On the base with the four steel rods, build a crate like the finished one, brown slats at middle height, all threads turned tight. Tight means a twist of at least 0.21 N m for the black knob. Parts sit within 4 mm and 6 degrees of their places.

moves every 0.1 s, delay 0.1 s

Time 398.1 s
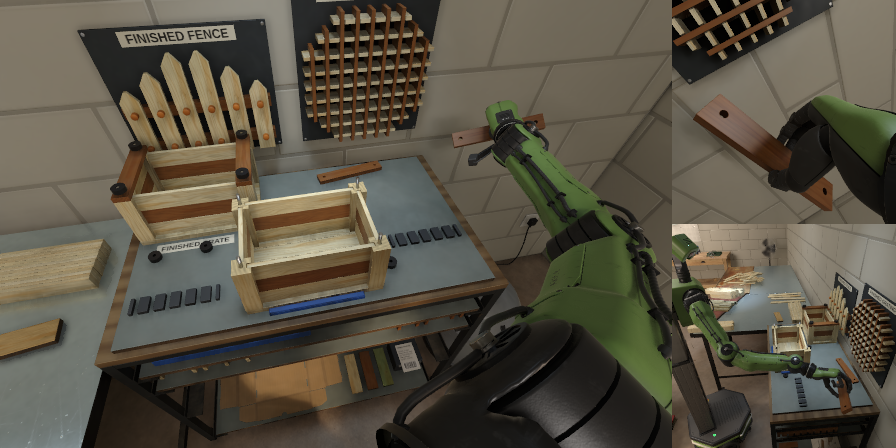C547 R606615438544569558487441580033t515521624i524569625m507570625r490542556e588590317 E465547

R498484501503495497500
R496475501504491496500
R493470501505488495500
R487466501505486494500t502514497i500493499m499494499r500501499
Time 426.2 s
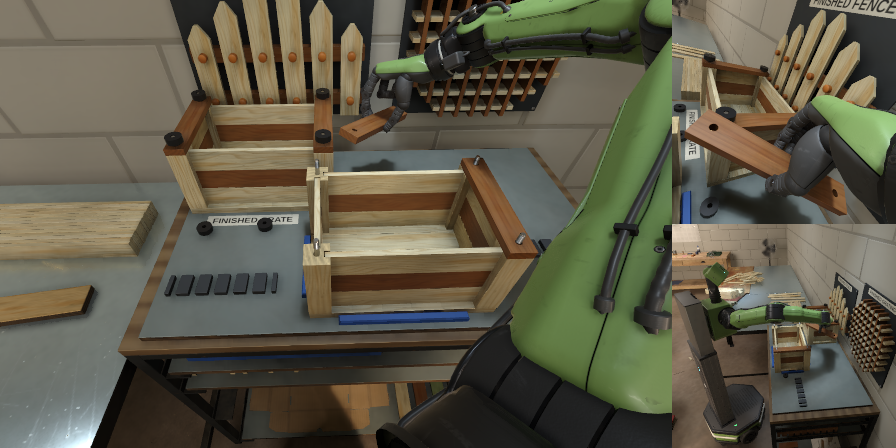C547 R521585399466594494425477562033t515513625i524561626m506562625r490543556e580526324 E465547

R501500500500500501500
hold
hold
R483492489503494498500i498489496m500496499
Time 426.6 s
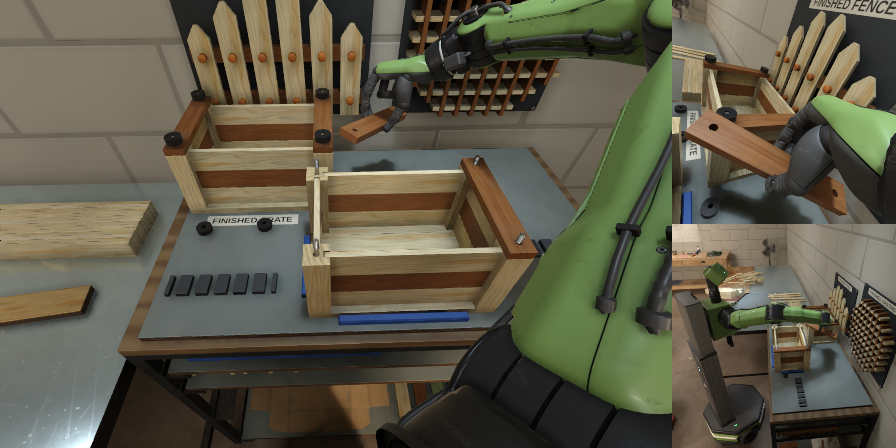C547 R521585399465594494425476562033t515513625i524561626m506562625r490543556e580526324 E465547

R466484477506487496500
R458481468506485495500
R460483464506485495500
R464486460505485495500
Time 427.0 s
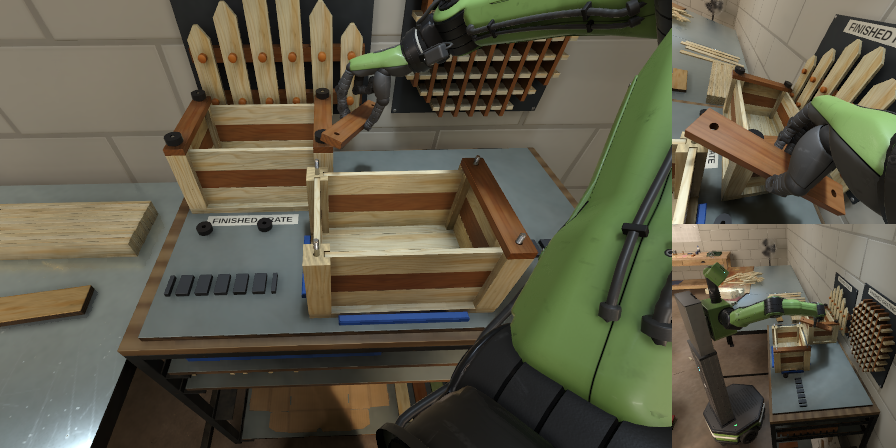C547 R506579387473596496413477543033t515513625i523561626m506562625r490543556e575516321 E465547

R468488458504485495500
R472490455504485494500
R475491451504484494500
R479493449504484494500
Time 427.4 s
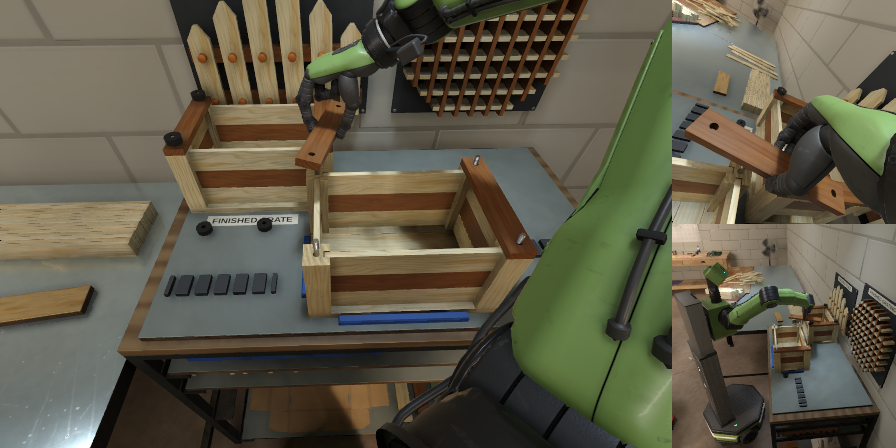C547 R493574368483598497404484521033t515513625i523561626m506562625r490543556e570505315 E465547

R484495449503485494500
R490497451503486494500
R494499457503487495500
R498500467502490496500
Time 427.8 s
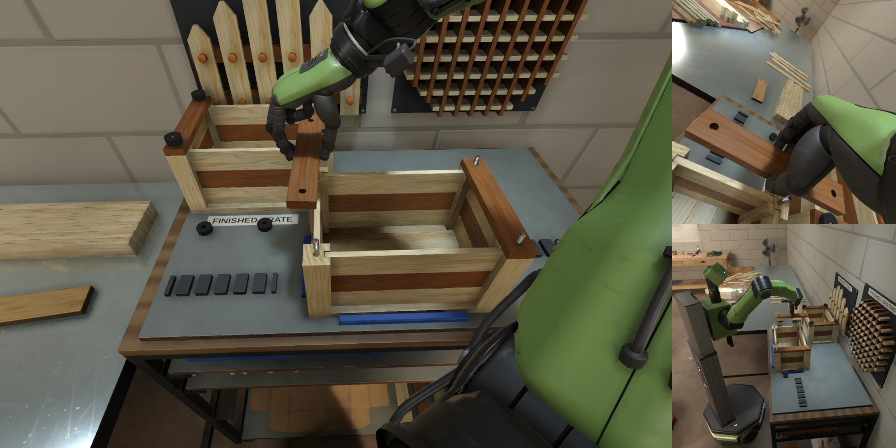C547 R489573347492600500400492499033t515513625i523561626m506562625r490543556e566496308 E465547

R500500477501493497500
R501500488
hold
hold
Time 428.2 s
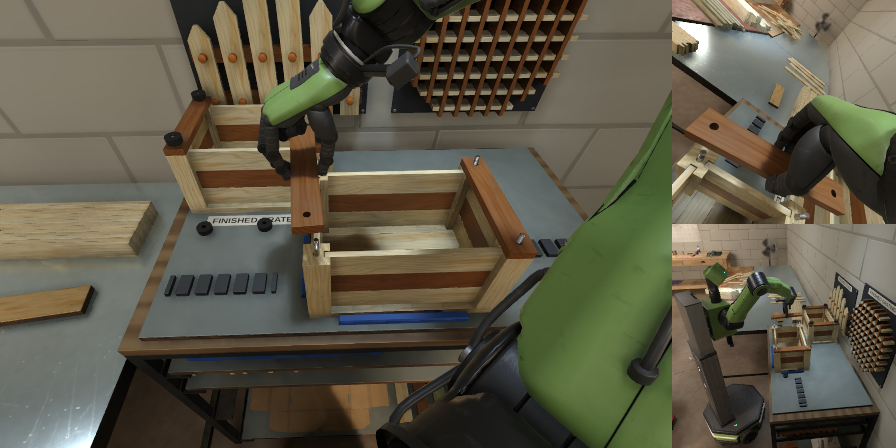C547 R489573341495600501400495493033t515513625i523561626m506562625r490543556e566494305 E465547

R500500501
B500500499
B500500492
B500500484
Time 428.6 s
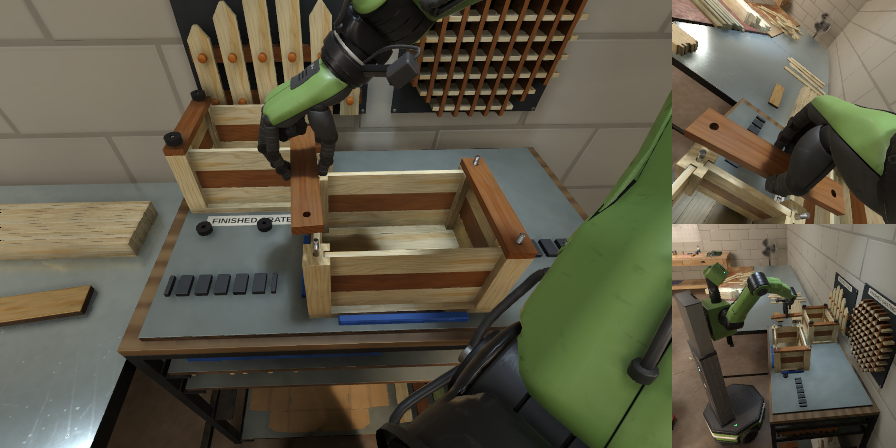C547 R489573341495600501400495493033t515513625i523561626m506562625r490543556e566494305 E465547

B500500482
hold
hold
Rt503517498
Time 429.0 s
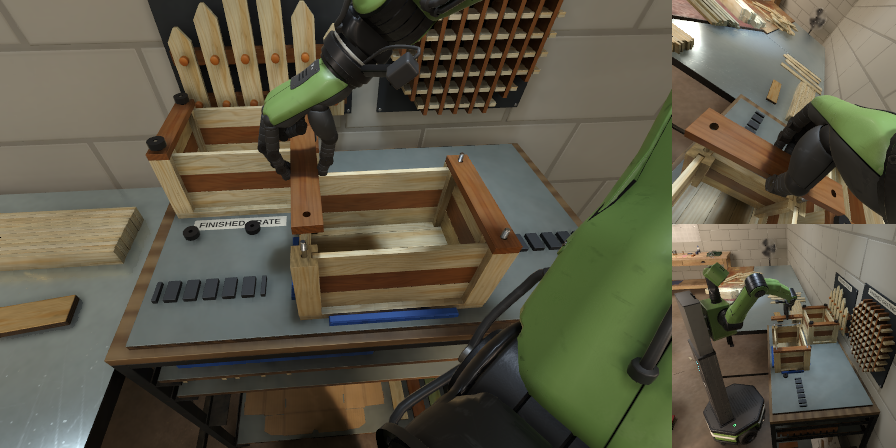C547 R488573341495600501400495493033t515513625i523561626m506562625r490543556e565494305 E465547

hold
hold
R499492500501502501500
R497488500502504502500
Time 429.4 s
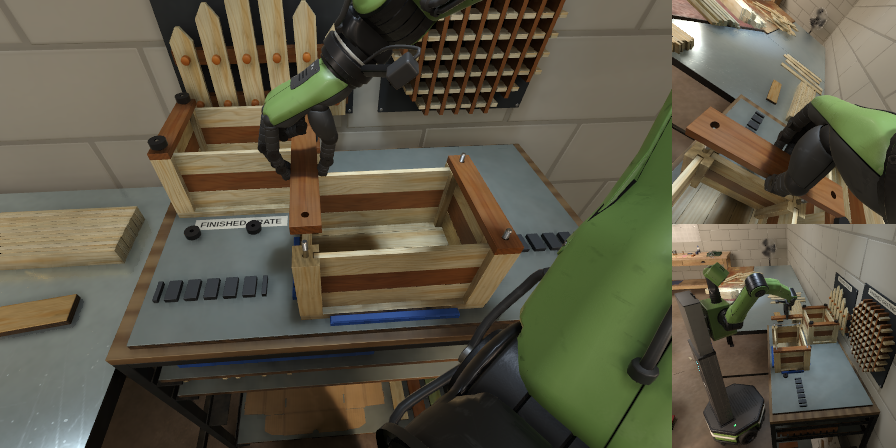C547 R488572341494600501400494494033t516513625i523561626m506562625r490543556e566494304 E465547

R497502500501502502500
R499520500499499500500
R500523501
R500517501499499500500
